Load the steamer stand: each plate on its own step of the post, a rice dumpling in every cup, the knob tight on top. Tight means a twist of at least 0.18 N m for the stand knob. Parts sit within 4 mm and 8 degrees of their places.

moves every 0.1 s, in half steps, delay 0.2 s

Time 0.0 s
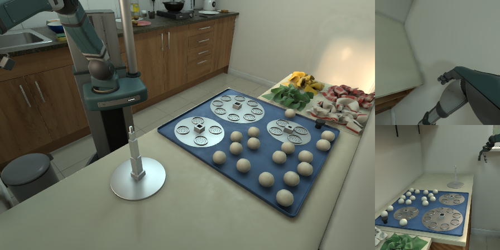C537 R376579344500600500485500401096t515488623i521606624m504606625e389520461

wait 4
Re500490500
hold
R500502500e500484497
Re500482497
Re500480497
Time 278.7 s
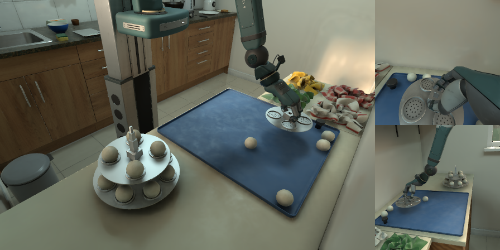C537 R587594408544589516534500406025t514528624i521567625m504568626e519469450

R426446467501514501500
R426446467501514501500
R426446467501514501500
R428446469500514500500
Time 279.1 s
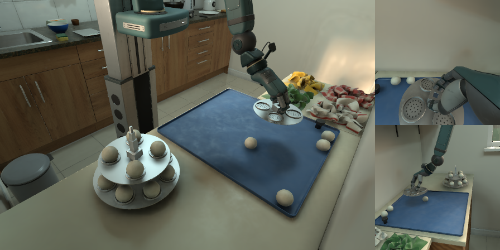C537 R571583401545589512524501403025t515527624i521567625m505568625e508457450

R426448467500516500500
R423452467501516501500
R422456466501516501500
R418462464500518500500
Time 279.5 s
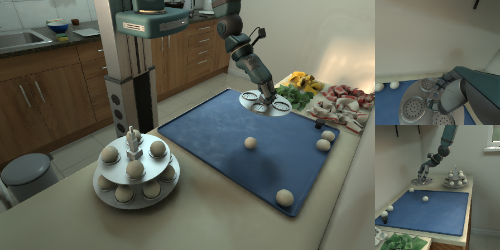C537 R555571394546588507512501401025t515527624i521567625m505568625e497447451

R415470464500518500500
R414480463500520500500
R412488461500520500500
R411494460501520501500
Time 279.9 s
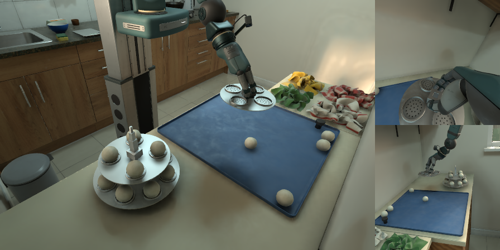C537 R538564387547588501499502400025t516527624i521567625m505568625e487441452

R410496461501520501500
R410498461499520501500
R410500461499520501500
R408500462500520500500
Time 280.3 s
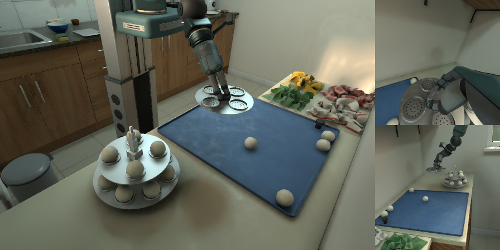C537 R519562378546588494483502401025t516527624i521567625m505568625e479440449

R408498462500520500500
R410498461500520500500
R410500461500520500500
R408500462499520501500
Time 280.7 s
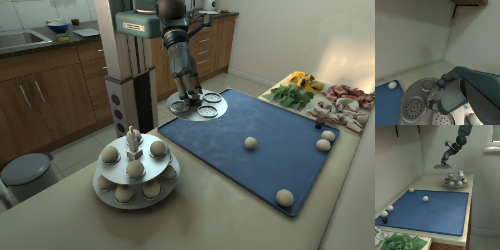C537 R500562370545588487468502405025t516527624i521567625m505568625e471440447

R408498462499518501500
R409500464501518501500
R414502466500518500500t500515496m500496499
R426506470499516501500
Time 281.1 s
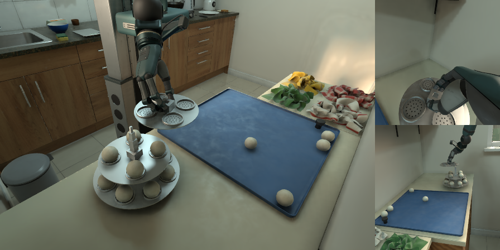C537 R481563361542589481455502411025t516527624i521567625m505568625e463442444

R440512476499512501500
R458512484500508500500
R475508491
R487504498
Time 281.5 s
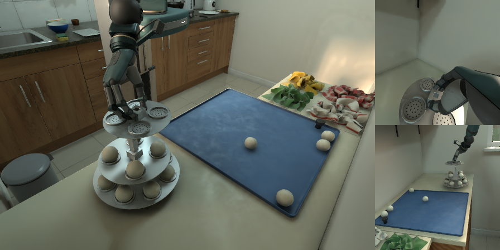C537 R466565355540588476446502416025t514527624i521567625m505568625e458445440

R494500500499500501500
hold
hold
Rt503515496m500494498
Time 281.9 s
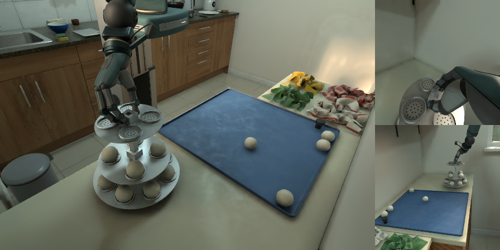C537 R464566354539589475445501416025t514527624i521567625m505568625e458445439

hold
hold
hold
hold
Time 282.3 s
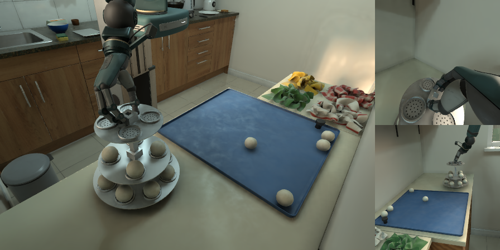C537 R464566354539589475445501416025t515527624i521567625m505568625e457445439

R500506500
R500512500
R500518500499498501500
R500522503
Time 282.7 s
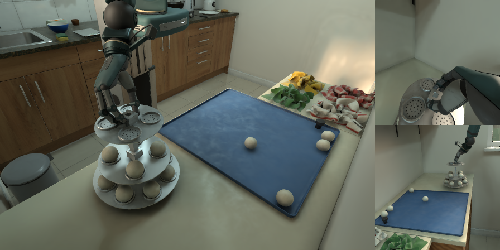C537 R464567354539589475445501416025t515527624i521567625m505568625e457446439

R500520503
R500514500
R500510500
R500508500
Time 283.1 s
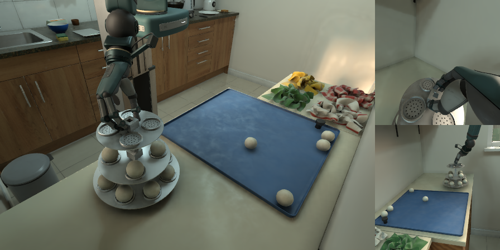C537 R464571354539589475446500416025t515527624i521567625m505568625e457449436

R500508500
R499508501
R499508501
R499506501
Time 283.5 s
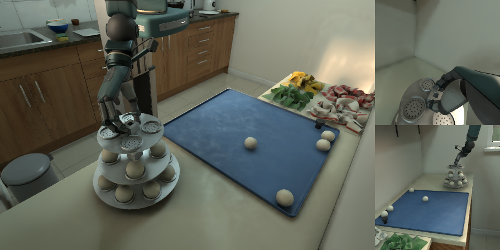C537 R464574354539589475446500416025t515527624i521567625m505568625e457451435

R500504500
R500500500
hold
hold
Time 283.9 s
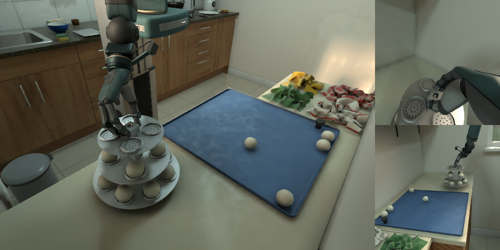C537 R464575354539589475446500416025t515527624i521567625m505568625e457451434

R500506500
R500512500
R500516500
R499516501
R499514501
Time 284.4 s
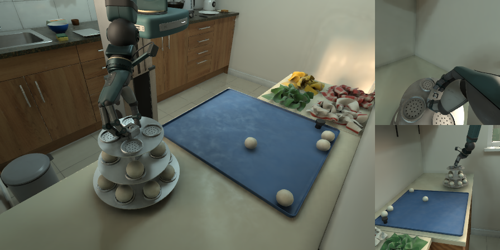C537 R464576354539589475446500416025t515527624i521567625m505568625e457453433

R500508500t501511497i499492498m500496498
R500504500t500504499i500497499m500499499
Rt500499500i500501500m500501500
Rt500497500i500504500m500504500
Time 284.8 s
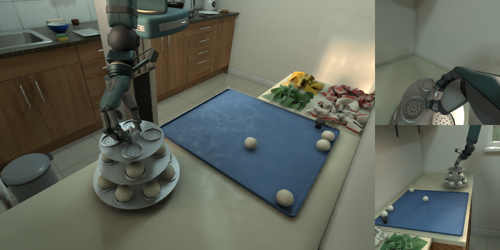C537 R464579354539589475446500416025t515527624i521567625m505568625e457455431

Rt500495500i500505500m500505500
Rt500493500i500506500m500506500
Rt500495500i500504500m500503500
Rt500498500i500502500
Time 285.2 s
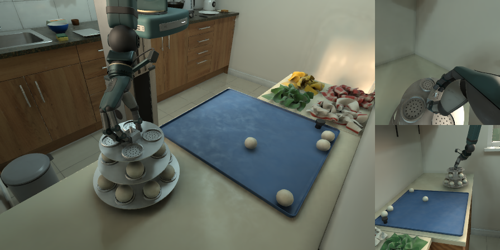C537 R464579354539589475446500416034t515523624i521571625m504572625e457455431

Rm500500501
hold
hold
Rm499500500
hold
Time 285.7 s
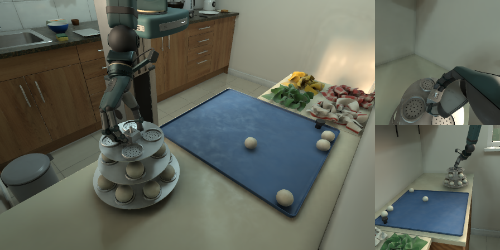C537 R464579354539589475446500416039t515520624i521574625m505574626e457455431

hold
hold
R496488504500500500500t500498500i500502500m500502500
R487470509500502500500t500495500i500504500m500506500
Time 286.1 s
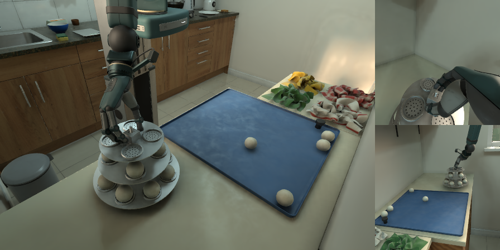C537 R464579354539589475446500416039t515520624i521574625m504574625e457455431

R480448516500504500500i500504500m500505500
R479434522
R503446524503496503500
R535468523504486507500
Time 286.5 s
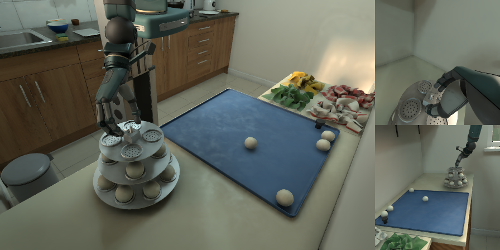C537 R461571357538589474444500417047t515516624i521578625m504579625e456446439

R566486521505476509500
R584496523507470510500
R590498526505468512500
R590498526505468512500
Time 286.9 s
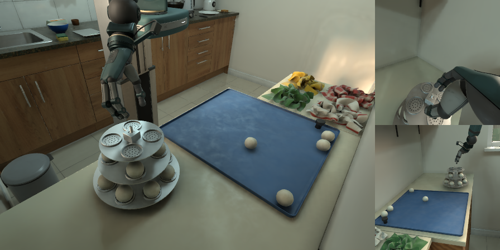C537 R470565362536592482455500411049t515515624i521578625m504579625e461442444

R590500526505468512500
R590500523502468511500
R588500525502468511500
R587498526502468511500
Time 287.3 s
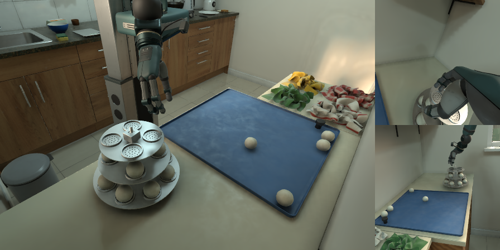C537 R488565368530595493478500402049t515515624i521578625m504579625e469441446

R585498525502468511500
R585498525500468511500
R584500526500468511500
R584500526498468510500
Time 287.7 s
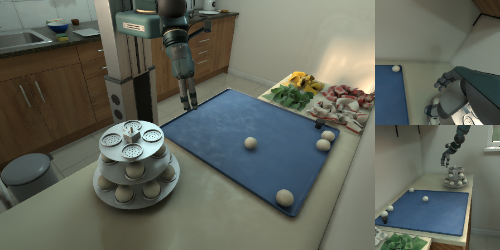C537 R506565374522598501503500400049t515515624i521578625m504579625e476440448

R584500526498468510500
R582500527497468511500
R582500527497468511500
R582500527495468510500
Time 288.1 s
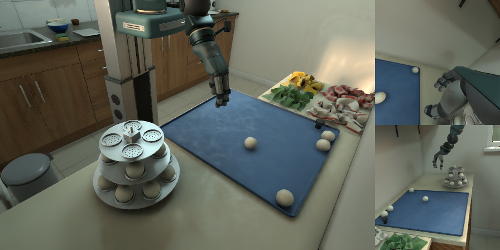C537 R523565379513599504527500404049t515515624i521578625m504579625e484441450

R582498527495468510500
R582502527495468510500
R573518525495472507500
R560538521496478504500
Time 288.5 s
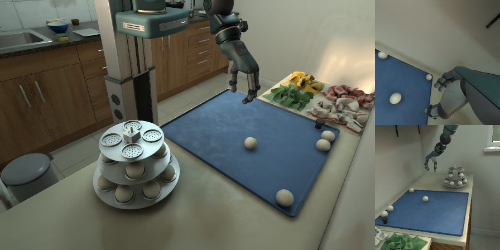C537 R540565384504600502550500414049t515515624i521578625m504579625e491443452

R540568514497486503500
R524594511
R518604508499498499500
R515604508499498499500
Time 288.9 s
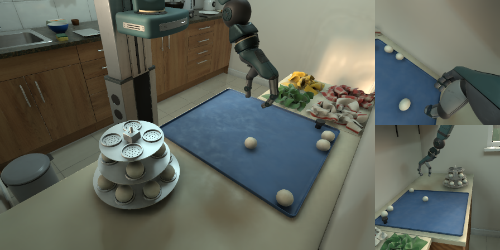C537 R551576388499600500562500422049t515515624i521578625m504579625e500453447

R512600508500498500500
R513594505500498500500
R510572505
R506544503
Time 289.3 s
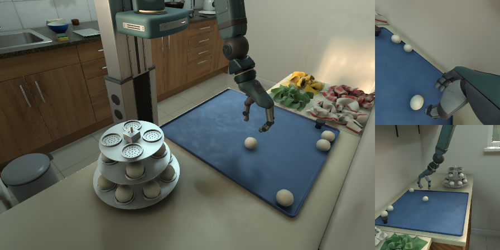C537 R554599389499600500564501423049t515515624i521578625m504579625e508470439

R503520503499500499500
hold
hold
hold
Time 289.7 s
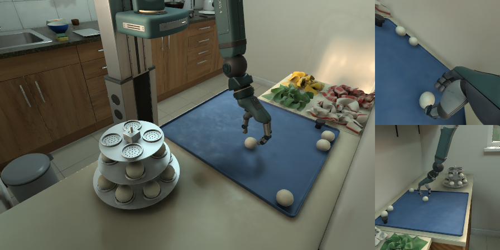C537 R555607390500600500564500423049t515515624i521578625m504579625e510475438

R500512500
R499526499t500507500i500495500m500495500
R499532499
R500530500m500495500
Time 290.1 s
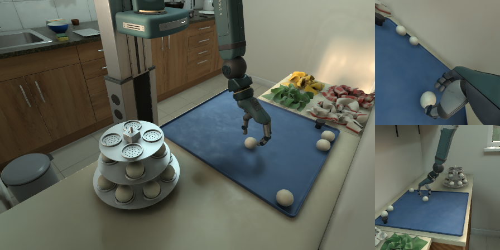C537 R555610390500600500564500423047t515516625i521578625m504578625e510477437

R499518501t500505500i500496500m500495500
Rt500499500i500496500m500495500
Ri500501500m500495500
Rt500502500i500499500m500499500
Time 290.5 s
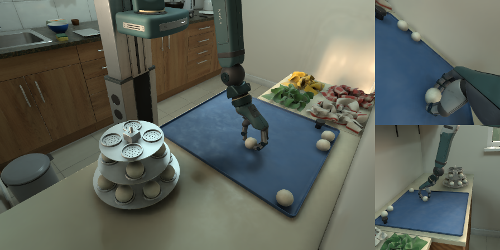C537 R555614390500600500564500423036t515521625i521573625m504572626e511481436

Rt500506499i500499500
Rt500507499i500497500
R500498500m500499499
R501486499m501498499
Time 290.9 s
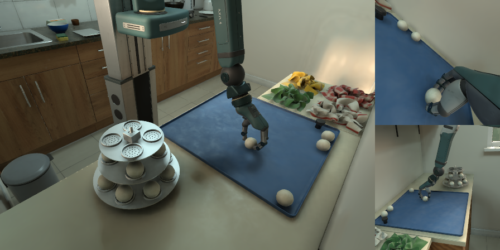C537 R555614390500600500564500423036t515522624i521573626m504572626e511481436

R496470498i500497499
R474460489500504500500
R450456478500510500500
R429456470500516500500
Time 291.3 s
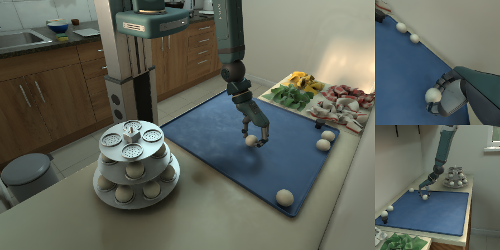C537 R553609389500600500563500422034t515522624i522572625m504571625e509476437

R416454466500518500500
R411454463501518501500
R410456461501520501500
R410456461500520500500
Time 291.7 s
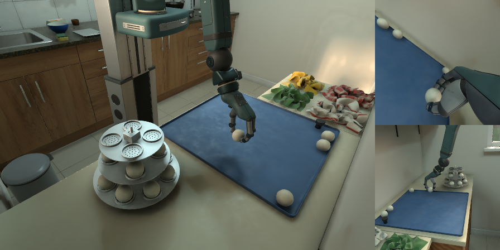C537 R536599382500600500553500415034t515523624i522572625m505571625e498466435

R410456461500520500500
R408454460501520501500
R407454461501520501500
R407456461499520501500
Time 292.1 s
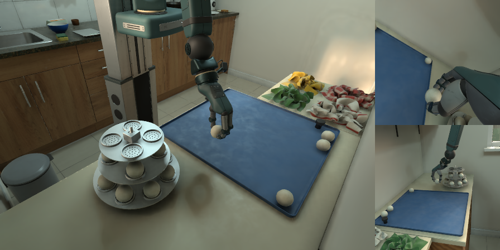C537 R516589374500600500539500408033t515523624i522572625m505571625e486457435

R407456461499520501500
R408456462501520501500
R410456461501518501500t501503500m499498500
R410454461499518501500
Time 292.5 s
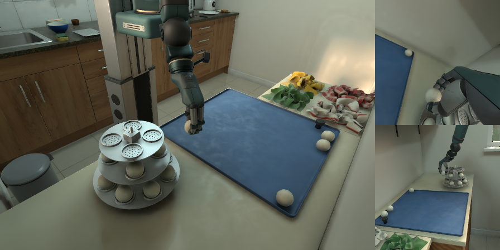C537 R497579366500600500524500403033t515523624i522572625m505571625e475451436

R414458466499518501500
R429474473500514500500
R448490480500510500500t501504499i499497500
R472510488
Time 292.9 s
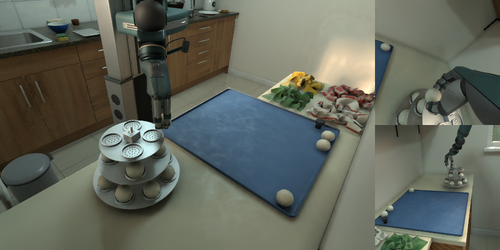C537 R480571359500600500512500401033t516523625i522572625m504570625e466447438

R489524497
R494520500500500500500
hold
hold
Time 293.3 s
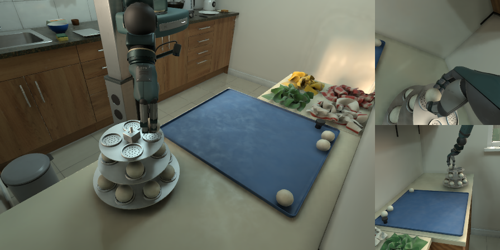C537 R476574357500600500509500400032t516523624i521571625m504570625e465450436

hold
R500506500t499504500
R501512501500500500500
R501514501
R500514503t500503500i500498500
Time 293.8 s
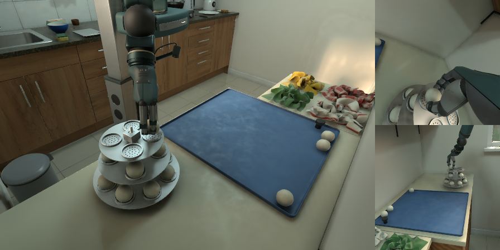C537 R476575357500600500509500400032t516523624i521571625m504570625e465450435

Rt500501500i500499500m500499500
R500504500t500499500i500501500m500501500
Rt501497500i500503500m500504500
R500500500t501495500i500506500m500506500
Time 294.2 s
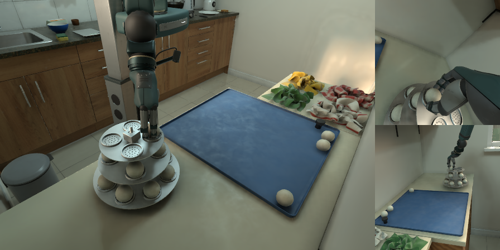C537 R476578357500600500509500400033t515523625i521571626m503570626e465452434

Rt500492500i500508500m500508500
Rt499494500i500505500
Ri500502500
Rm501501500
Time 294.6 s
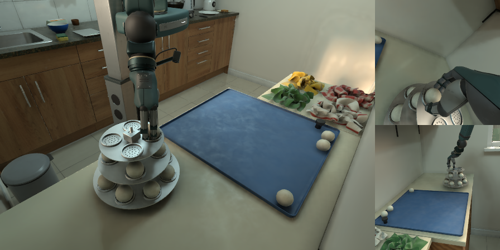C537 R476578357500600500509500400045t516517625i521578626m503577626e465452434

R500492500
R500478500
R511476498500498500500
R530488494499496499500
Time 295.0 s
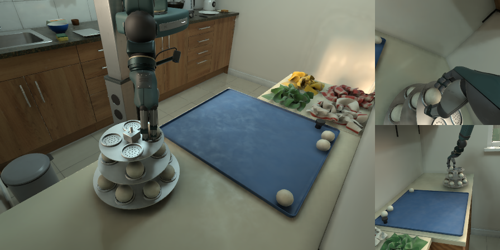C537 R476576357500600500509500400049t515515625i521579626m504579626e465450435

R553506486499492499500
R574522480497490497500
R587532479499488496500
R594534478499488496500
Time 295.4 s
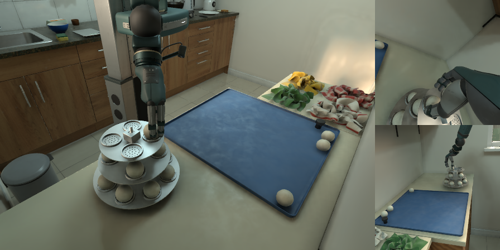C537 R484575355501600499514499401049t515515625i521579626m504579626e470453434

R596534480497488494500
R596534480496490496500
R597534478497490494500
R596534480497490494500
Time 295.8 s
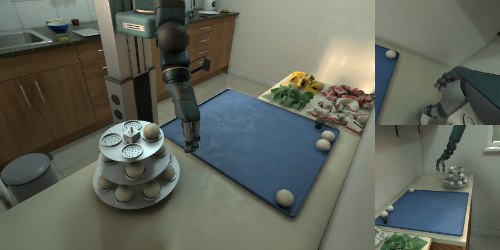C537 R504583350504600498522497403049t515515625i521579626m504579626e479462429

R594534478496490496500
R594532478496490496500
R596534480497490494500
R594534478497492494500
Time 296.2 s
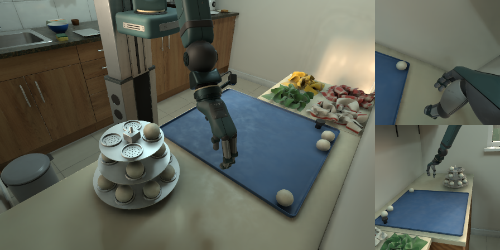C537 R525590345507600497530495405049t515515625i521579626m504579626e489474426

R594534478497492494500
R594534478497492494500
R590536479499492496500
R584540479497492497500
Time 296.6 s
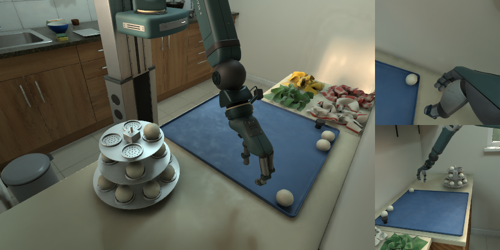C537 R546598340511599497536493407049t515515625i521579626m504579626e498490425

R567538484497494497500
R543530490
R520516495499498499500
R507506499
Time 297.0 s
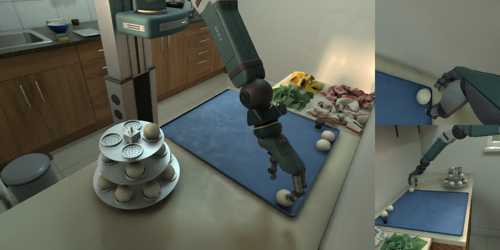C537 R562606336512599497540492409049t515515625i521579626m504579626e503509425

hold
hold
R500502500
R501514499
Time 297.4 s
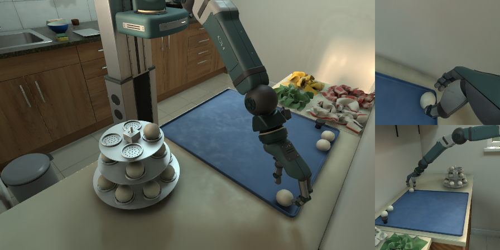C537 R563607336513599497541492409049t515515625i521579626m504579626e503511426

R500526497t500506500i500495500m500495500
R500532497
R501528499i500495500m500494500
R500518500t500506500i500494500m500494500
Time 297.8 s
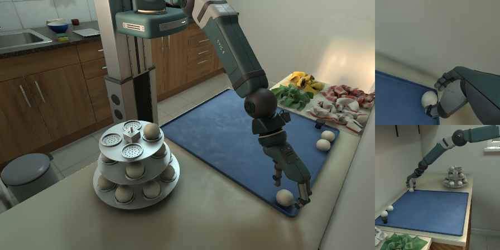C537 R564611335513599497541492409045t515517625i521577626m504577626e503517426

R500506500t500501500i500494500m500494500
Ri500499500m500494500
Rt500503499i500498499m500499499
Rt501508498i500497499
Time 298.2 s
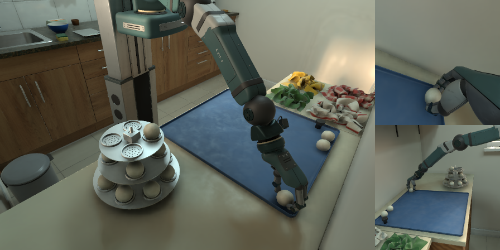C537 R564614335513599497541492409036t515520625i521572626m504570626e503520426

hold
R500496500m500499500
R500482500
R500462500t500504500i500496500m500498500
